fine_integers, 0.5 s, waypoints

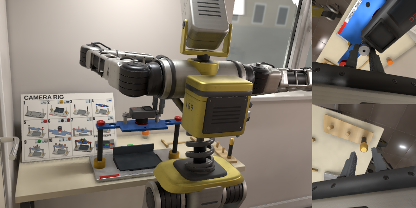R 282 -359 148, 0 0 -100, -87 -50 0, 36. L 336 17 260, 0 0 -100, 89 46 0, 25. Base. Camera -772 477 668, 88 -36 -30, -35 -93 8
28221,-35937,14756,-27186,15717,14,3590,33608,1714,25978,-16380,-26790,17,2454,0,0,0

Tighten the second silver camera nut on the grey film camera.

28230,-35932,14758,-27188,15719,17,3590,33624,1795,25976,-24743,-19332,14,1418,2,2,1
